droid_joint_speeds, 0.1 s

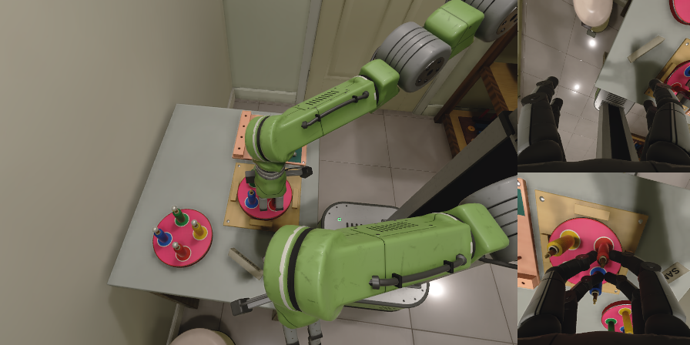R joints -36 9 50 29 34 -108 -31, 479 90 62, 0 -3 -100, -20 98 -2, 13, tips 18 -15 146, 18 14 146, -18 7 144, -18 -7 144. L joints 21 -29 77 61 125 142 -145, 426 331 164, -1 0 -100, 37 -93 0, 126, tips 18 74 147, 18 -74 147, -18 -74 147, -18 74 147. Torso joints 802. Base. Camera 468 393 696, 6 -51 -86, -99 -11 -1

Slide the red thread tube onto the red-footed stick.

[0.00, 0.00, 0.00, 0.00, 0.00, 0.00, 0.00, 0.91, 0.000, -0.011, 0.001, 0.000, 0.022, 0.001, 0.000, 0.000, 0.000, 0.000, 0.000, 0.000, 0.00, 0.00, 0.00, 0.00, 0.00, 0.00, 0.00, 0.00, 0.000, 0.000, 0.000, 0.000, 0.000, 0.000, 0.000, 0.000, 0.000, 0.000, 0.000, 0.000, 0.000, 0.000, 0.000, 0.00]
